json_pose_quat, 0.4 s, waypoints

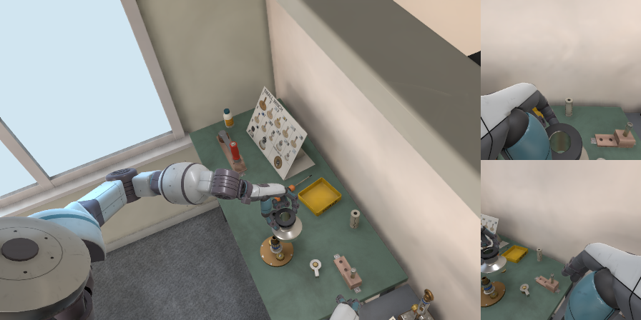R 595 -194 316, -12 46 -88, 97 26 0, 119, tips 21 -14 152, 30 130 154, 6 130 155. L 673 183 210, 14 -49 -86, -97 -26 -1, 42, tips 21 -15 153, 22 -99 148, 9 -56 79. Camera 399 -511 1438, 15 62 -77, 90 -40 -15
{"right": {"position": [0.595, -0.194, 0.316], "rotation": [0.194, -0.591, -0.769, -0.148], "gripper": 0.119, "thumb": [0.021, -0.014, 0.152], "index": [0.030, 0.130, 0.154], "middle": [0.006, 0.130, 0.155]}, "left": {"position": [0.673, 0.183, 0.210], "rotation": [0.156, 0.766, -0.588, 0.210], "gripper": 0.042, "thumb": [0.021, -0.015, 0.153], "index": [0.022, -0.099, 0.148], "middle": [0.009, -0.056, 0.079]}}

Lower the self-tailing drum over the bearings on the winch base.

{"right": {"position": [0.595, -0.194, 0.317], "rotation": [0.193, -0.591, -0.769, -0.149]}, "left": {"position": [0.625, 0.189, 0.194], "rotation": [0.159, 0.766, -0.588, 0.206], "gripper": 0.026, "thumb": [0.024, -0.040, 0.150], "index": [0.025, -0.077, 0.144]}}
